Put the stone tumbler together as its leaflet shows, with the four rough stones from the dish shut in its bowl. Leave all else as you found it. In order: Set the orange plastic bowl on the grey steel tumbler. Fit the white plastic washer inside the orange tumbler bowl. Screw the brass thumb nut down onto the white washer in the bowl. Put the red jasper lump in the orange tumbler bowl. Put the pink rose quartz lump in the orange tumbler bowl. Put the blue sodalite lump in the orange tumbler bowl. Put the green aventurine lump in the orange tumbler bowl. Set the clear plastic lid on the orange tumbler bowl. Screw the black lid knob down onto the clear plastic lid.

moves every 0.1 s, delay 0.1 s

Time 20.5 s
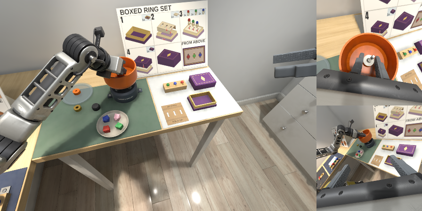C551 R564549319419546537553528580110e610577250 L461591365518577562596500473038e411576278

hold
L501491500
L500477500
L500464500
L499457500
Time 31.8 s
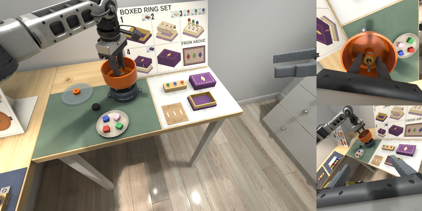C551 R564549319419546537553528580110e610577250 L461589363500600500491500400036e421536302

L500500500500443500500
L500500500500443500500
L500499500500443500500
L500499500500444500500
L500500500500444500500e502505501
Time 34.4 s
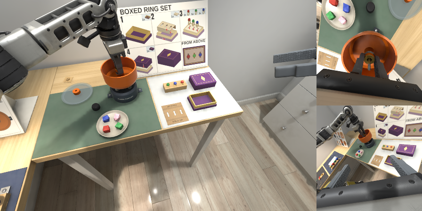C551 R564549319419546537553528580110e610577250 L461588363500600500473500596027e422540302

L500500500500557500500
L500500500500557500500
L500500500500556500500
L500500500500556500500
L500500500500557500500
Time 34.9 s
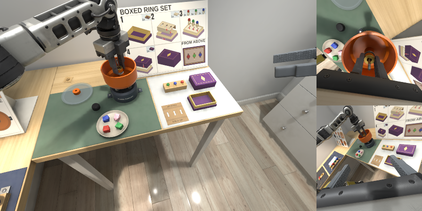C551 R564549319419546537553528580110e610577250 L461588363500600500569500573027e422538302

L501500500500557500500
L501500500500557500500
L501500500500557500500
L501500500500557500500
L501500500500557500500
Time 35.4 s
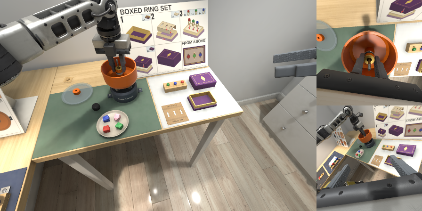C551 R564549319419546537553528580110e610577250 L461589363500600500599500488027e422537302

L501500500500557500500
L501500500500557499500
L501500500500557499500
L501500500500557500500
L501500500500557500500
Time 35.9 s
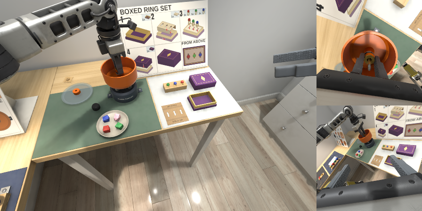C551 R564549319419546537553528580110e610577250 L460589363500600500540500408027e421536302

L501500500500557499500
L501500500500557499500
L501500500500557500500
L501500500500557500500
L501500499500557500500
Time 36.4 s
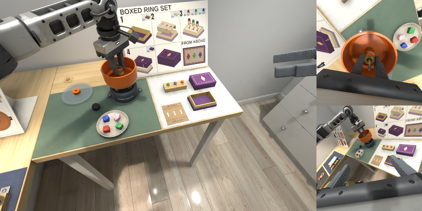C551 R564549319419546537553528580110e610577250 L460589363500600500441500419027e421535303

L501500499500557500500
L501500499500557500500
L501500499500557500500
L501500499500553500500
L501500499500534500500
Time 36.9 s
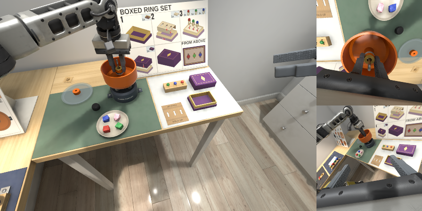C551 R564549319419546537553528580110e610577250 L461589363500600500401500511027e421534302

L501500499500513500500
hold
hold
L501500499500477500510
L501500499500454500509
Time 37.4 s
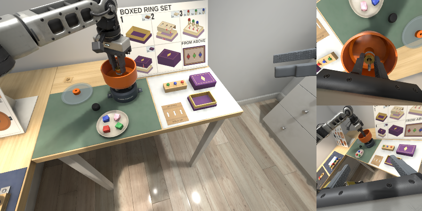C551 R564549319419546537553528580110e610577250 L461589363500600500408500540027e421534302

L501500499500443500500
L499500500500442500500
L499500501500443499500
L499500501500443499500
L499500500500443500500
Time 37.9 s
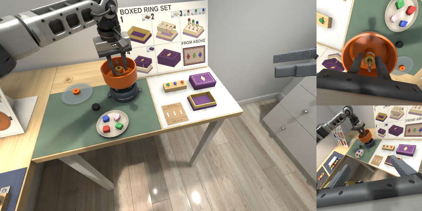C551 R564549319419546537553528580110e610577250 L461589363500600500420500440036e421535302

L500500500499443500500
L500500500500444500500
L500500500500444500500e501506500
L500500500500443500500
L500501500500443500500
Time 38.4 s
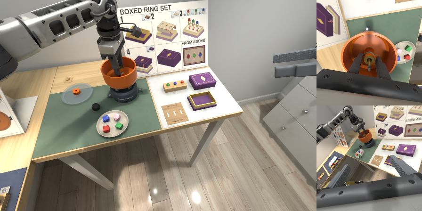C551 R564549319419546537553528580110e610577250 L461589363500600500500500400036e421536302

L500500500500443500500
L500500499500443500500
L500500500500443500500
L500500500500444500500
L500500500500444500500
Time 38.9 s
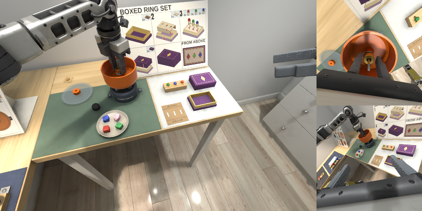C551 R564549319419546537553528580110e610577250 L461589363500600500587500450036e421537302

L500500500500443500500
L500500500500443500500
L500500500500443500500
L500500500500443500500
L501500500500444500500
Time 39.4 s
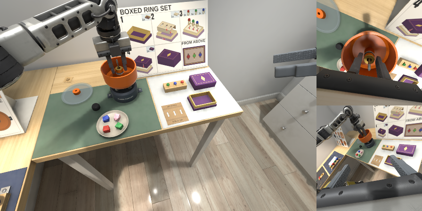C551 R564549319419546537553528580110e610577250 L461589363500600500587500549036e422539302

L501500500500444500500
L500500500500443500500
L499500500500443500500
L500500500500443500500
L500500500500443500500
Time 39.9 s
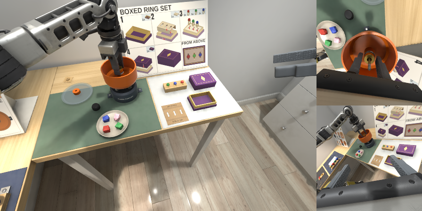C551 R564549319419546537553528580110e610577250 L461589363500600500492500600036e422541302

L500500500500447500500
L500500500500467499500
L500500500500488499500
L500500500500498500500
hold
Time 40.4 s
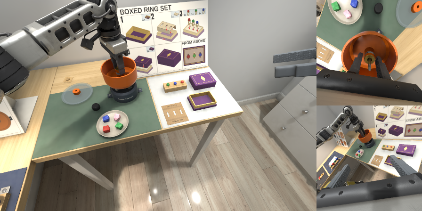C551 R564549319419546537553528580110e610577250 L461589363500600500436500577036e423542302

hold
L499500500500523500464
L500500500500546500500
L500500499500556500500
L500500499500557500500
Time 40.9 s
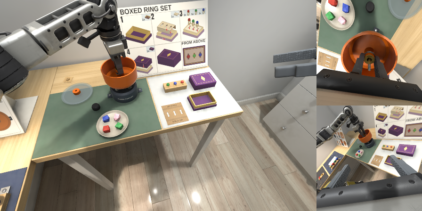C551 R564549319419546537553528580110e610577250 L461589363500600500463500593027e422541302

L500500500500557500500
L500500500500557500500
L500500500500557500500
L500500500500557500500
L500500500500557500500
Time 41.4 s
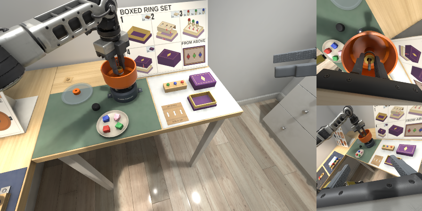C551 R564549319419546537553528580110e610577250 L461589363500600500570500572027e422539302

L500500500500557500500
L500500500500556500500
L501500500500556500500
L501500500500557500500
L501500500500557500500
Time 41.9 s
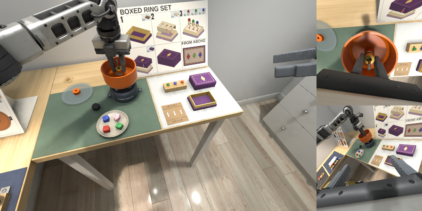C551 R564549319419546537553528580110e610577250 L461589363500600500599500487027e422537302

L501500500500557500500
L501500500500557500500
L501500500500557500500
L501500500500557500500
L501500500500557499500
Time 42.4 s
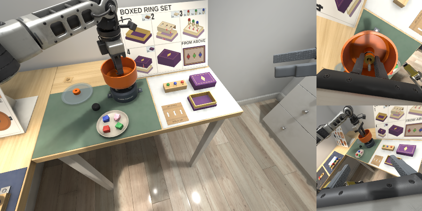C551 R564549319419546537553528580110e610577250 L460589363500600500539500408027e421536302

L501500500500557499500
L501500500500557500500
L501500500500557500500
L501500499500557500500
L501500499500557500500
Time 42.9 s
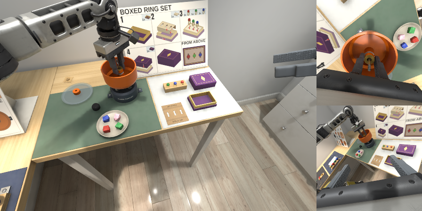C551 R564549319419546537553528580110e610577250 L460589363500600500440500420027e421535303

L501500499500557500500
L501500499500557499500
L501500499500557500500
L501500499500553500500
L501500499500533500500
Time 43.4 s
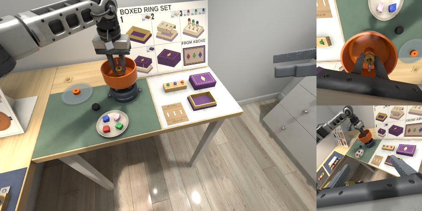C551 R564549319419546537553528580110e610577249 L461589363500600500402500521027e421534302

L501500499500513500500
hold
hold
L501500499499476500510
L501500499499453500509
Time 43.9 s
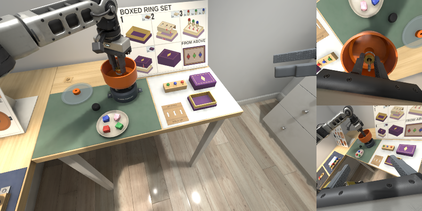C551 R564549319419546537553528580110e610577249 L461589363500600500408500540027e421534302

L501500499500443500500
L499500500500443500500
L499500500500443500500
L499500500500443500500
L500500500500443500500
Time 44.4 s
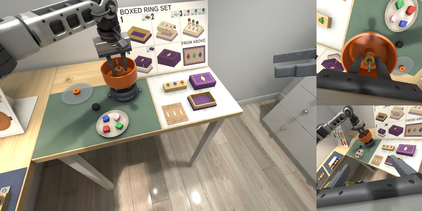C551 R564549319419546537553528580110e610577250 L461589363500600500414500449036e421535303

L500500500500443500500
L500500500500443500500
L500500500500444500500
L500500500500444500500e500505499
L500500500500443500500
